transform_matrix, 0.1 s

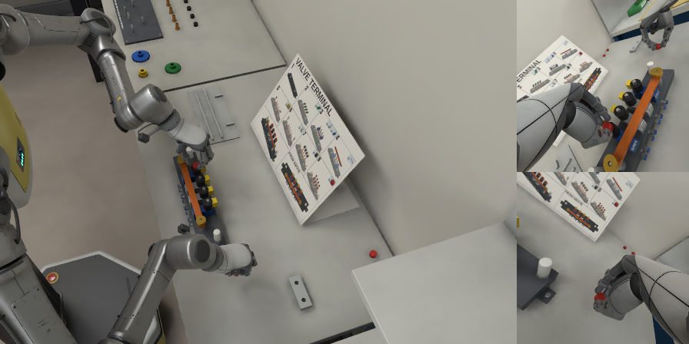R 525 -267 56, 0 0 -100, 100 4 0, 12, tips 16 36 134, 26 63 136, 6 64 135, -11 46 60. L 508 63 113, 0 0 -100, -86 50 0, 15, tips 16 -34 134, 26 -64 136, 6 -65 136, -11 -46 60. Base. Camera 380 -796 1221, 21 56 -80, 95 -32 2
right matrix: -0.037 0.999 0.004 0.525 0.999 0.037 0.000 -0.267 0.000 0.004 -1.000 0.056; gripper: 0.012; thumb: 0.016 0.036 0.134; index: 0.026 0.063 0.136; middle: 0.006 0.064 0.135; ring: -0.011 0.046 0.060
left matrix: -0.504 -0.863 0.004 0.508 -0.863 0.504 0.001 0.063 -0.003 -0.003 -1.000 0.113; gripper: 0.015; thumb: 0.016 -0.034 0.134; index: 0.026 -0.064 0.136; middle: 0.006 -0.065 0.136; ring: -0.011 -0.046 0.060
base: 0.000 0.000 0.000

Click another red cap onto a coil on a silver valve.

right matrix: -0.115 0.993 0.003 0.523 0.993 0.115 0.001 -0.221 0.001 0.003 -1.000 0.085; gripper: 0.000; thumb: 0.016 0.049 0.130; index: 0.024 0.054 0.133; middle: 0.007 0.059 0.133
left matrix: -0.505 -0.863 0.003 0.508 -0.863 0.505 0.002 0.064 -0.003 -0.001 -1.000 0.112; gripper: 0.018; thumb: 0.016 -0.032 0.134; index: 0.026 -0.065 0.136; middle: 0.006 -0.067 0.136; ring: -0.011 -0.046 0.061
